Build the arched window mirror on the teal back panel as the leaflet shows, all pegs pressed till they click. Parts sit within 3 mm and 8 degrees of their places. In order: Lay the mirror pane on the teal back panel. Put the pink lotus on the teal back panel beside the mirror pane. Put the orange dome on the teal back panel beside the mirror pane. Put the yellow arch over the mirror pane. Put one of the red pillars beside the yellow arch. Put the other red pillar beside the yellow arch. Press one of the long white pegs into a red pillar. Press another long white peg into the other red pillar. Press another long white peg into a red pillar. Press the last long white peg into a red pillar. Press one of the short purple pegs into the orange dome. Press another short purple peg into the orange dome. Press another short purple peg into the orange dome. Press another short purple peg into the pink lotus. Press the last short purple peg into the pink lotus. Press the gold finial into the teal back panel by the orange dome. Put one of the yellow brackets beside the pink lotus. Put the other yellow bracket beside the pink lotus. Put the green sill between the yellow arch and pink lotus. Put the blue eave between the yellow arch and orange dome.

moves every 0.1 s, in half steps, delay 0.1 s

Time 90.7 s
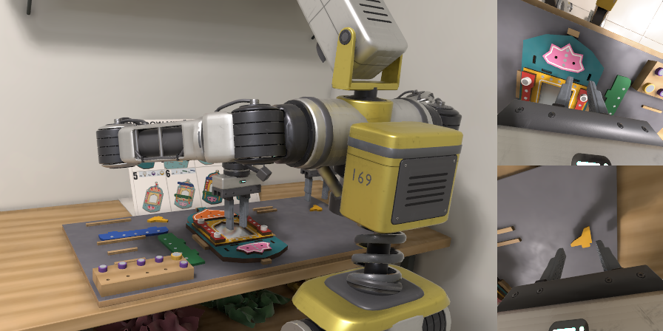C514 R562615608500600500586500551058e619534573 L497608513509599491420501439028e437551467

L423500397488486493500
L424500400488488493500
L432506412490490494500
L443514427492490494500
L463530452493494497500
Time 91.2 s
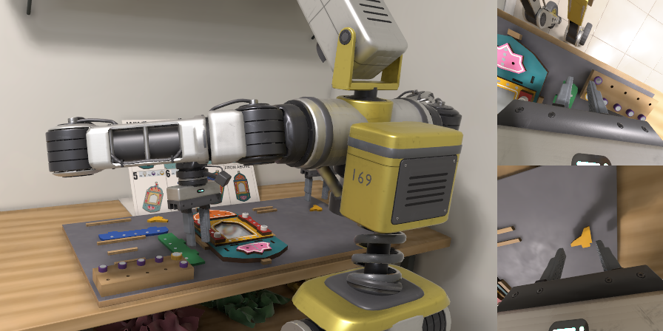C514 R562615608500600500586500551058e619534573 L479608490516597484427501432028e433547437

L482542475
L494538493
L498522499
L500510500
hold
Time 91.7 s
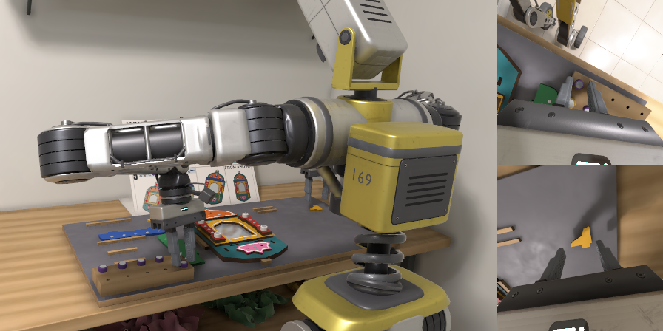C514 R562615608500600500586500551058e619534573 L474616483518597481429499430028e434547429

L499500502500498500500
hold
L500500500500500500472
hold
hold
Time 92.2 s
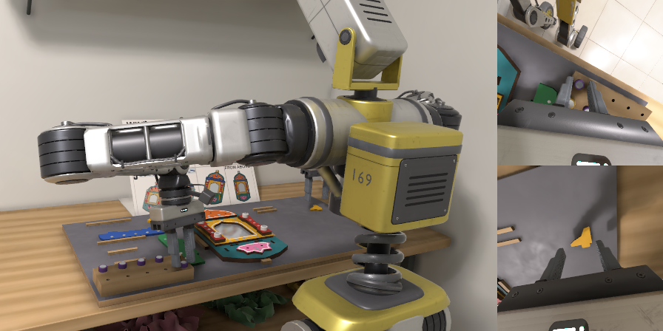C514 R562615608500600500586500551058e619534573 L474616483518597481429500429016e434547429

hold
L500498500
L500482500
L499464502
L501448509500498500500
L503444523500494500500
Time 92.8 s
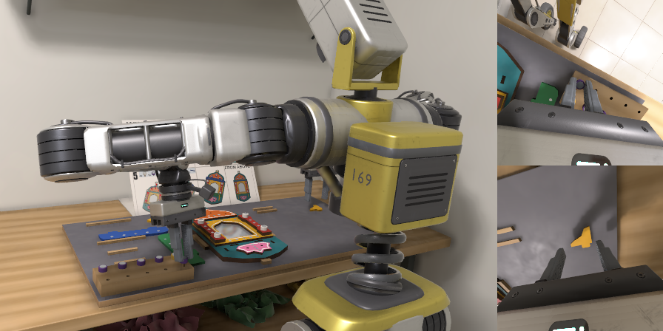C514 R562615608500600500586500551058e619534573 L474611483518597481429500429016e434545429

L506460554500486500500e492494551
L507482587500478500500
L511496610500474500500
L512500619500470500500
L512500624502468501500
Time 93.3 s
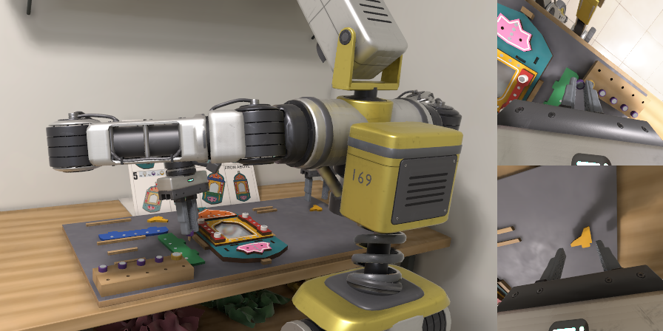C514 R562615608500600500586500551058e619534573 L476604500521597484440499420016e433546444

L512502624502468501500
L512502624503470499500
L511502626503470499500e532502595
L511502626502468501500
L511500626502468501500
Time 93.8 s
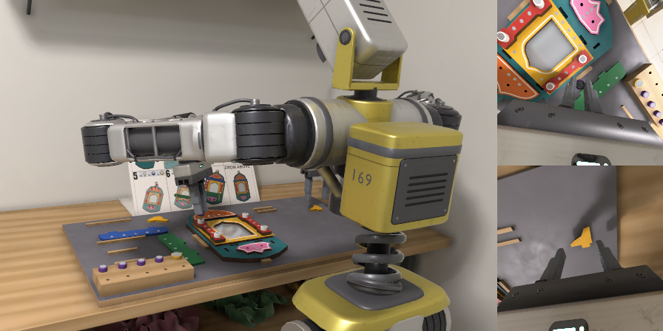C514 R562615608500600500586500551058e619534573 L479604537525596491468499405016e441549477

L509502625502468501500
L508502622502470501500
L509508610502472501500
L506516591501478503500
L502534557503486503500
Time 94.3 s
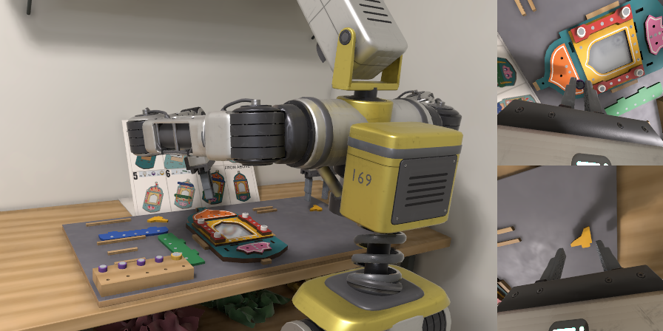C514 R562615608500600500586500551058e619534573 L482605568527596498495499400016e458549499

L499546528504492502500
L497542507
L497526501
hold
hold
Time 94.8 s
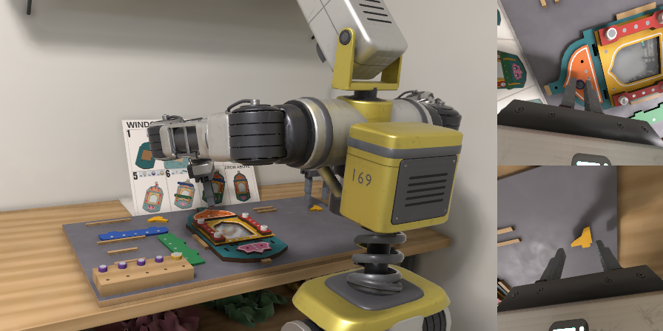C514 R562615608500600500586500551058e619534573 L482613573526597500500500400016e461553502

L500500500
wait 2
L499508502
L497516501
L497520501
L500522500
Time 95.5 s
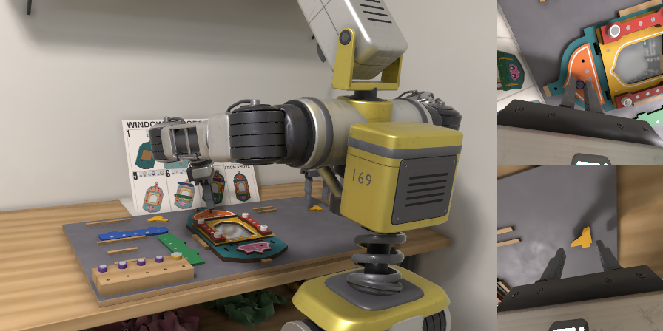C514 R562615608500600500586500551058e619534573 L482615573526597500500500400016e462554502

L502526501
L504530500
L504534500e507508503
L503530499
L503528499
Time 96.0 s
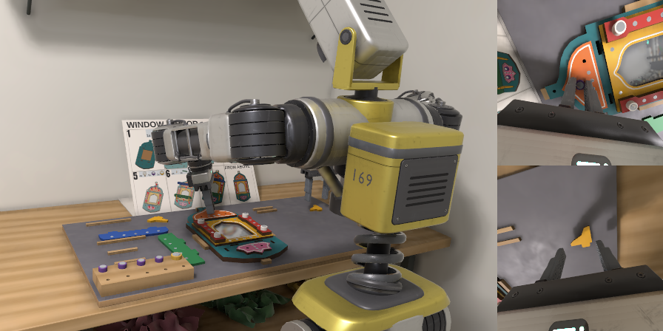C514 R562615608500600500586500551058e619534573 L482619574526597501500501400016e463555502

hold
hold
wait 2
L501516498
L500506500498500499512
L500502500
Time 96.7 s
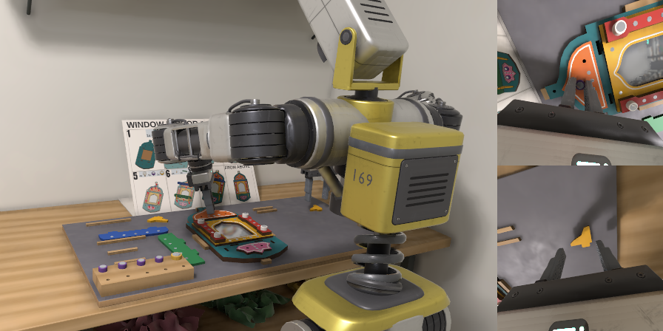C514 R562615608500600500586500551058e619534573 L482619574526597500500500400018e463555502

hold
hold
L500500500
L500484500
L500462496
L494448482
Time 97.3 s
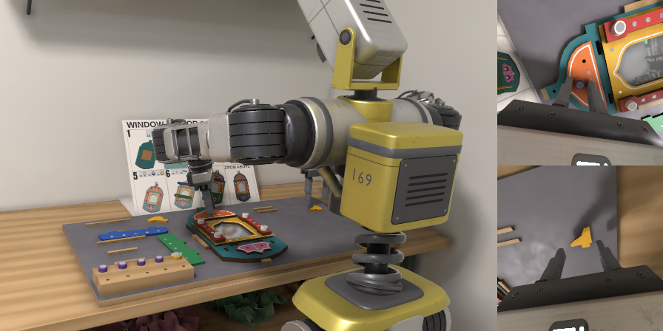C514 R562615608500600500586500551058e619534573 L482617574526597500500500400028e462553502

L490448461500500504500
L479466429500500506500
L473488398499500508500e420488415
L468500379498500510500
L466500372500500511500
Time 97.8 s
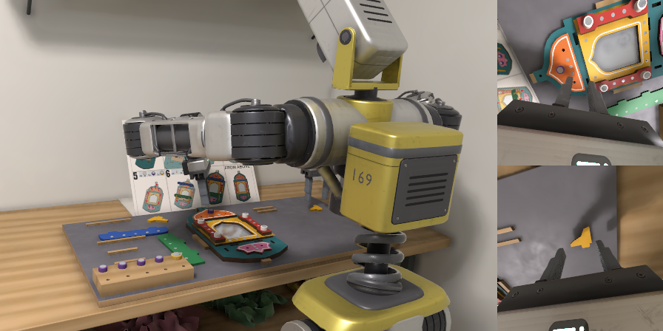C514 R562615608500600500586500551058e619534573 L478608559521598500500500400028e448550489

L465500369500500511500
L466502367498500510500
L466502367497500512500
L466502367497502512500
L466502367498502510500
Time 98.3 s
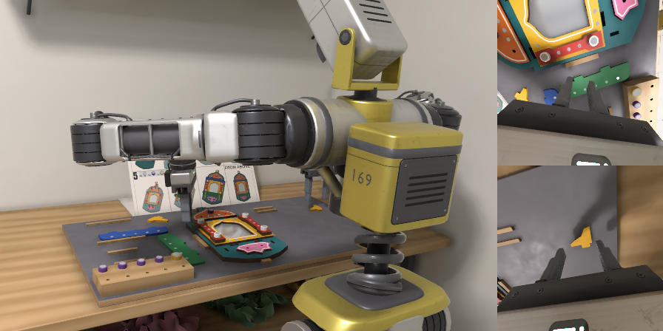C514 R562615608500600500586500551058e619534573 L468607521510600501500501400028e433546452

L466502367498500510500
L468506379498500510500
L473512398498500510500
L482530432
L490546466498500504500
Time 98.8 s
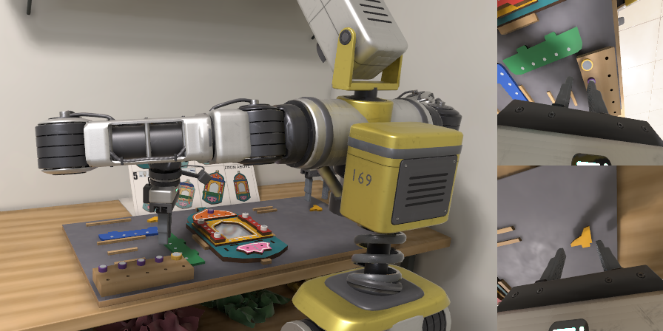C514 R562615608500600500586500551058e619534573 L461609490500600500500500400028e436542423

L495542487
L498526495
L500512500
hold
hold
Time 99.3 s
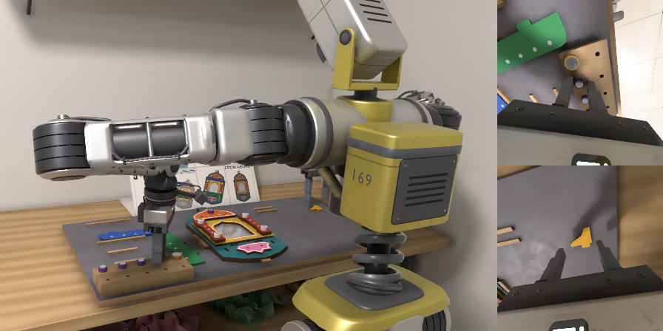C514 R562615608500600500586500551058e619534573 L460617487500600500500500400028e436543422

hold
L500500500500500500472
hold
hold
hold
L500492500
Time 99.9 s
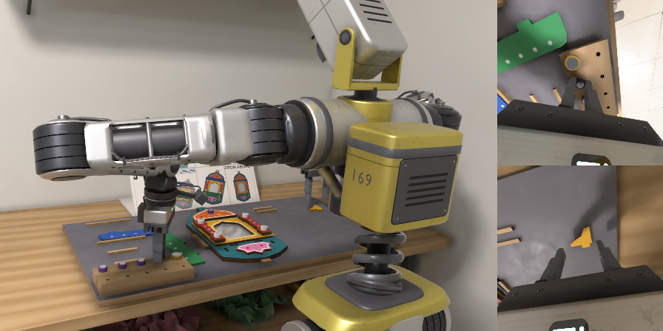C514 R562615608500600500586500551058e619534573 L460617487500600499500499400016e436543422

L500476500
L500456504
L502442512
L508446534e489490528
L515468564
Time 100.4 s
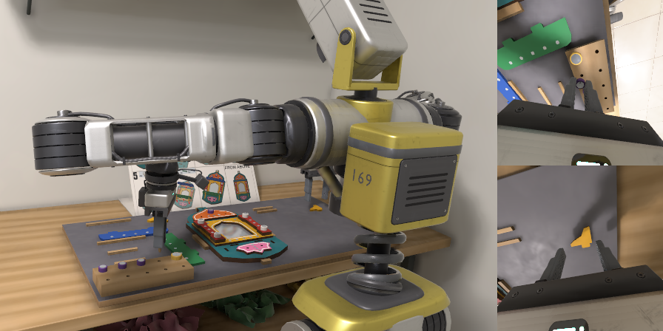C514 R562615608500600500586500551058e619534573 L461606491500600500500500400016e435541424

L520486595
L524498616
L526500625
L527500628
L527500628503500499500e523504622
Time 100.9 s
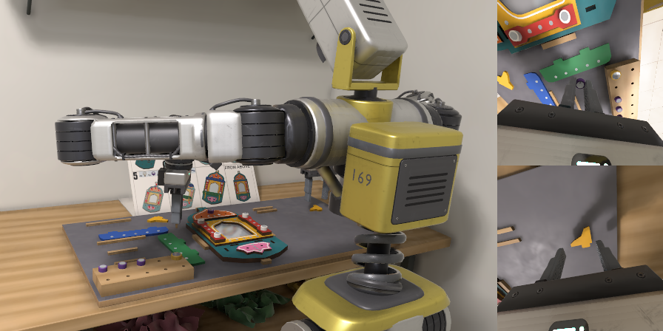C514 R562615608500600500586500551058e619534573 L466604517500600499500499400016e433545450

L526502627
L526502627
L526502627
L525504618
L521512602
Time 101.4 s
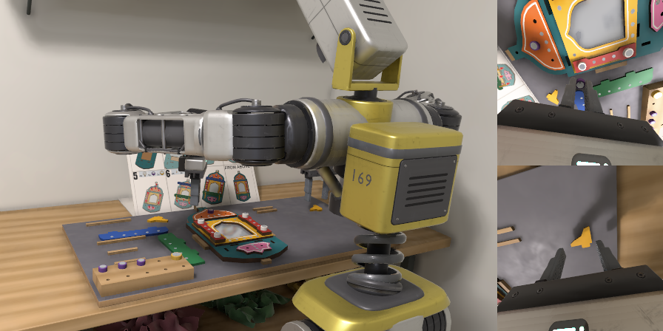C514 R562615608500600500586500551058e619534573 L473604551501600499500499400016e443546482

L513524574
L505542541
L500546515
L498534504
L498518499
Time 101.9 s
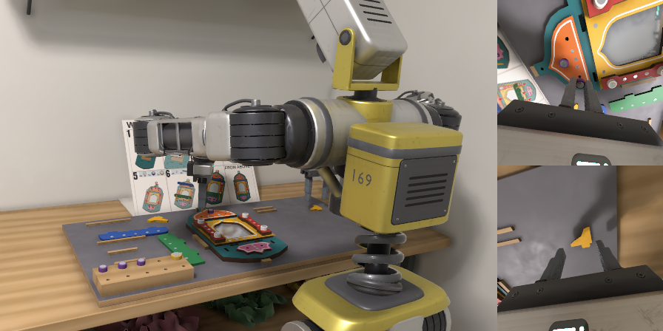C514 R562615608500600500586500551058e619534573 L476613564500600500500500400016e454550496

L498508499
hold
hold
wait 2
L498508499
L497516501
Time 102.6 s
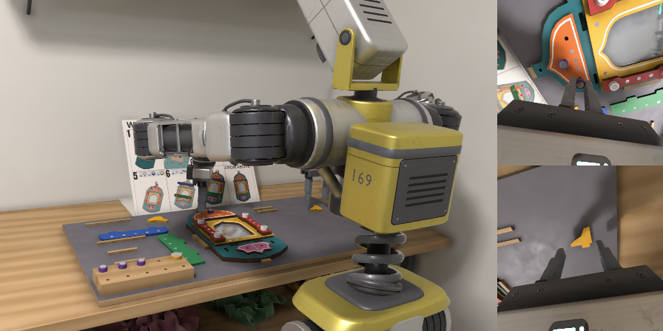C514 R562615608500600500586500551058e619534573 L475614564500600500500500400016e454551496

L499520502
L502520501
L501524498e502504501
L501530498
L500532500
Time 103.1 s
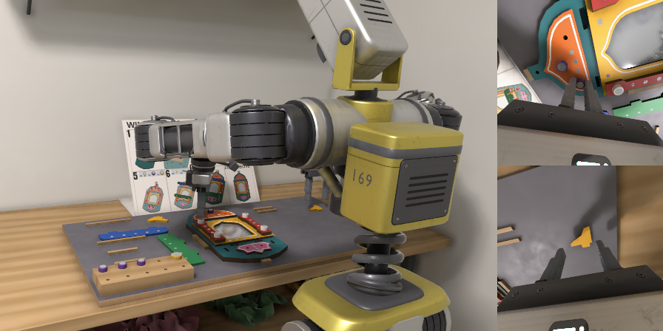C514 R562615608500600500586500551058e619534573 L475619565500600500500500400016e455553496

L500530500
hold
hold
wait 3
L498514499
L498504499500500500512
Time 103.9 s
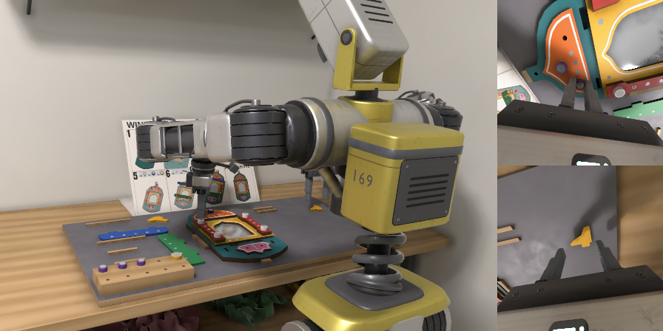C514 R562615608500600500586500551058e619534573 L475619565500600500500500400016e455553496

L500502500
L500502500
hold
L500500500
L500484500
L499464497
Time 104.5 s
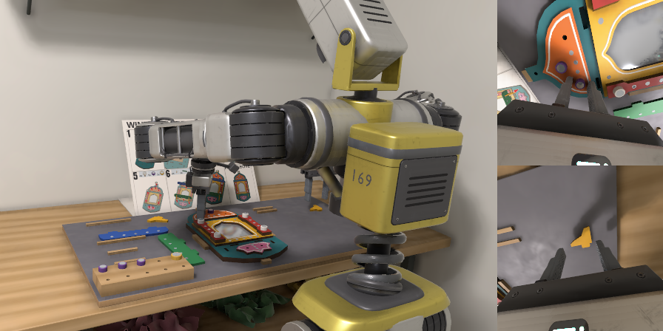C514 R562615608500600500586500551058e619534573 L475618564500600500500500400028e455553496

L497446486
L491444468
L480464433
L469486401e435488415
L462498381e434488397
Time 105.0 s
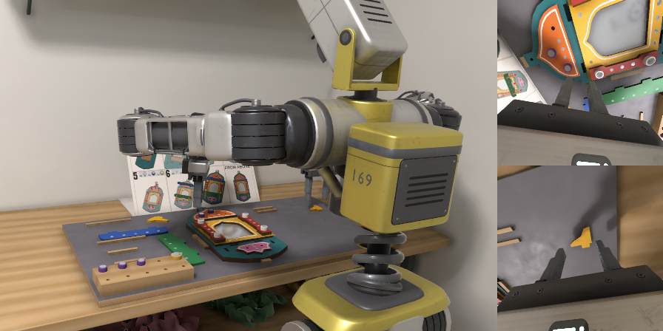C514 R562615608500600500586500551058e619534573 L471608551500600501500501400028e444548484

L461500374498500499500
L462502372
L463500370
L463500370
L460502371
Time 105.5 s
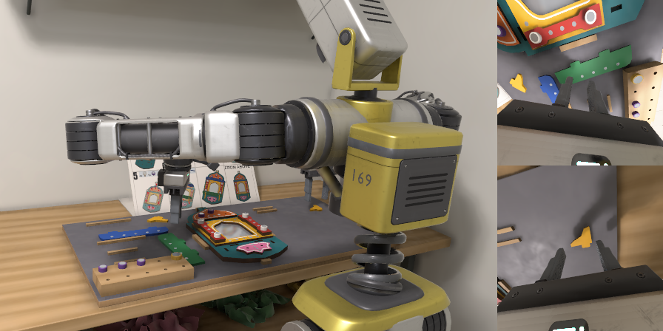C514 R562615608500600500586500551058e619534573 L462607520500600501500501400028e434546458

L460502371
L463502374
L467506387
L472514406
L483532441
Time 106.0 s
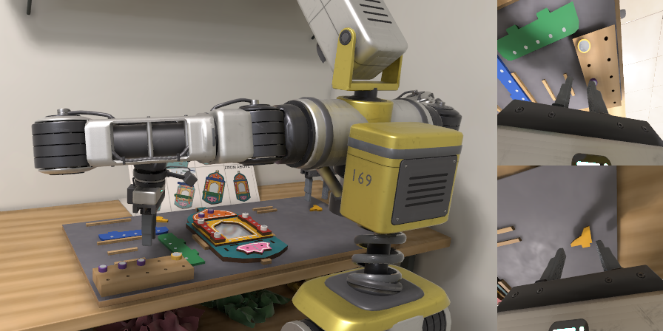C514 R562615608500600500586500551058e619534573 L452609486500600500500500400028e438540417

L492546471
L497540490
L499524497
hold
L499502502
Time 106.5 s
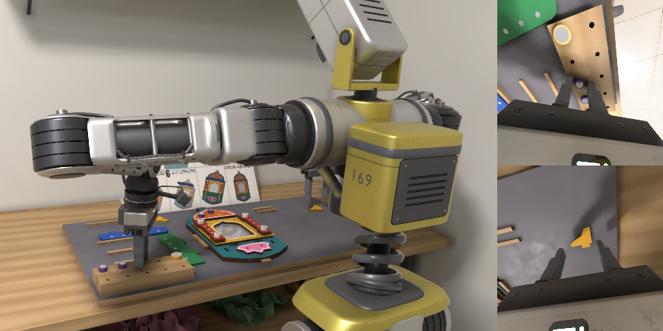C514 R562615608500600500586500551058e619534573 L451617482500600500500500400028e438540415

hold
hold
L500500500500500500472
hold
hold
hold
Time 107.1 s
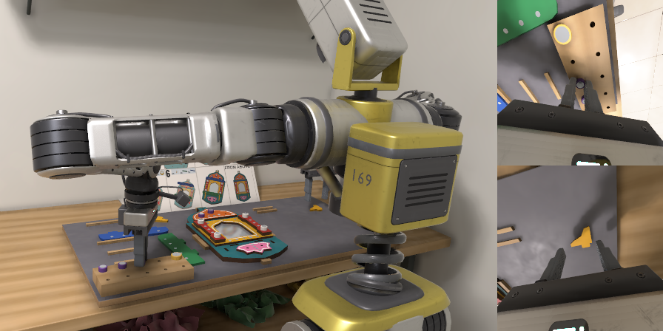C514 R562615608500600500586500551058e619534573 L451617482500600500500500400016e438540415

L500498500
L500482500
L501462503
L504444510
L512440524
L525460556
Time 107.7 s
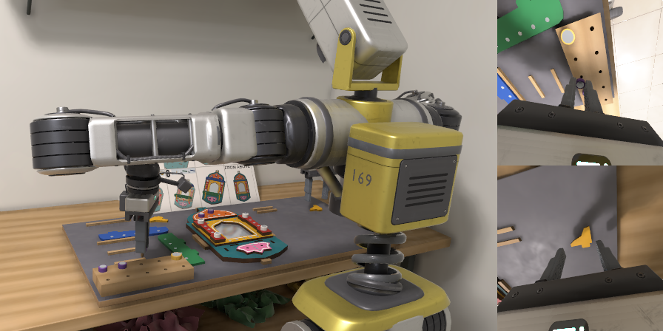C514 R562615608500600500586500551058e619534573 L452608484500600500500500400016e439539414

L540484588e469516608
L549496611
L554498622
L558502623
L557502625
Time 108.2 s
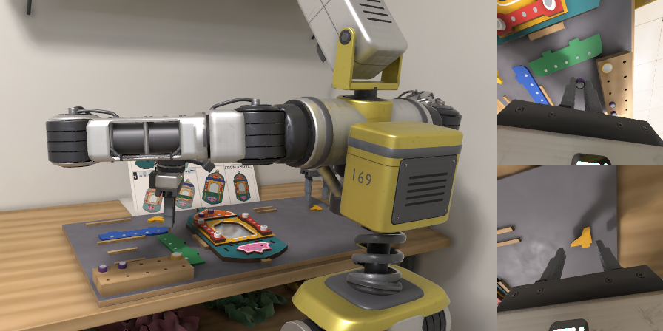C514 R562615608500600500586500551058e619534573 L463604510500600499500499400016e432543441

L557500625
L557500625e541508631
L557500625e551502623
L555502624e562500616
L555502624
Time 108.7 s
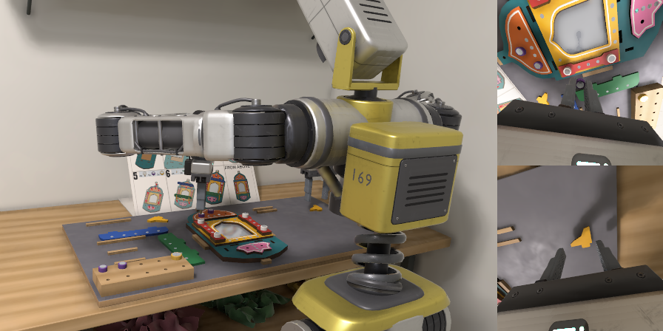C514 R562615608500600500586500551058e619534573 L480604547500600499500499400016e444547484

L554502622
L550506609
L542514593
L525534560
L509548530
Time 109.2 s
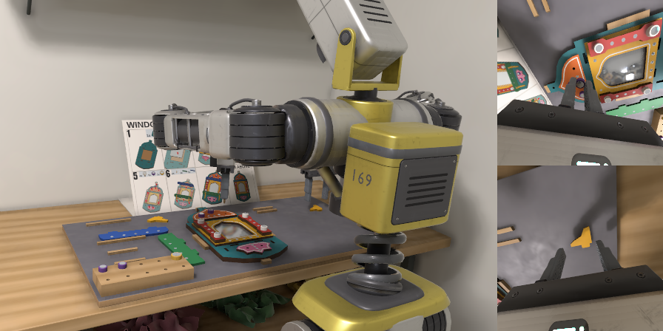C514 R562615608500600500586500551058e619534573 L491606572500600499500499400016e463547504

L501544509
L499526502
L498512499
L498504499
hold
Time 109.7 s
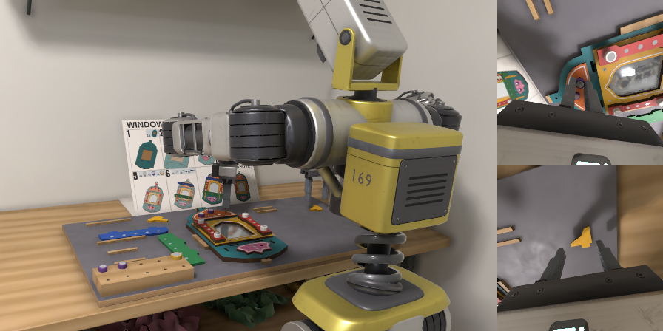C514 R562615608500600500586500551058e619534573 L492614574500600500500500400016e468552506

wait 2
L500506500
L498512499
L498518499
L499520502
L500526500
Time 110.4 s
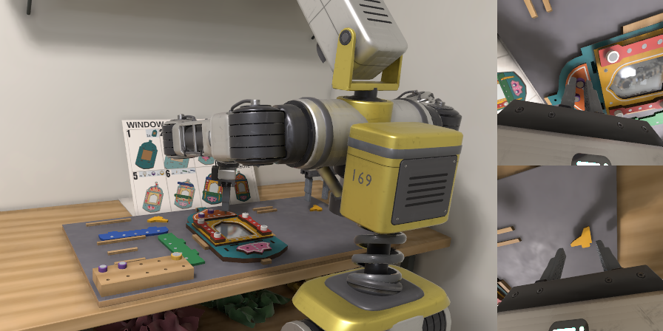C514 R562615608500600500586500551058e619534573 L492617574500600500500500400016e468553506

L501532498e504508500
L501536498
L499534497
L499528497
hold
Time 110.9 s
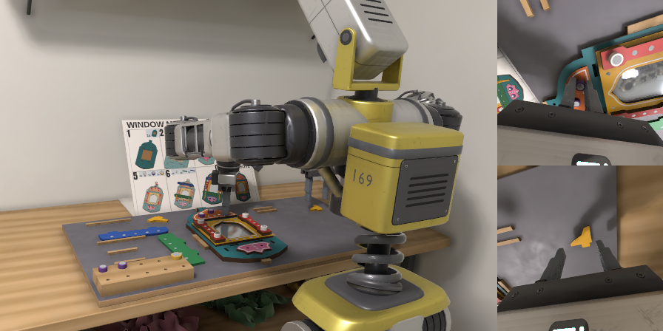C514 R562615608500600500586500551058e619534573 L492619574500600500500500400016e469554507

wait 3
L498514499
L498506499500500500512
L498504499
hold
hold
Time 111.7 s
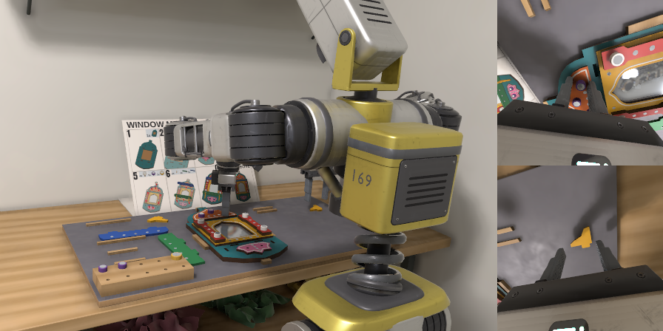C514 R562615608500600500586500551058e619534573 L492619574500600501500501400028e469554506

L499502497
L499492497
L499484497
L500480500
L502484501500500500472
L502490501
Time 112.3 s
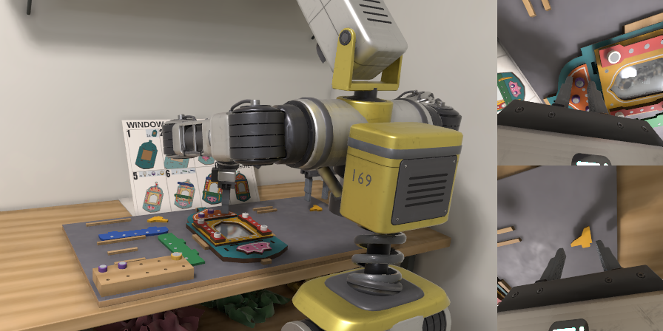C514 R562615608500600500586500551058e619534573 L492617574500600500500500400028e468553506

hold
hold
hold
L500506500
L500514500
L500522500
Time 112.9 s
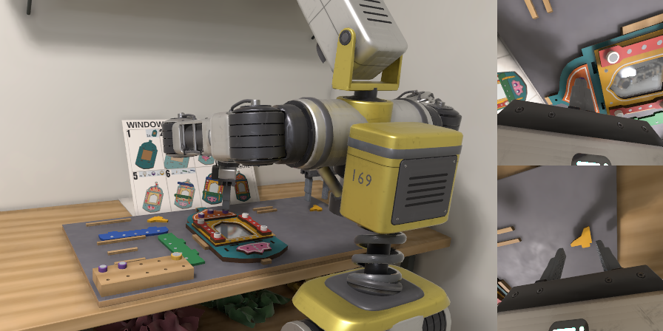C514 R562615608500600500586500551058e619534573 L492616574500600500500500400000e468552506

L499534497
L498538495
L498536495
L499536493
hold
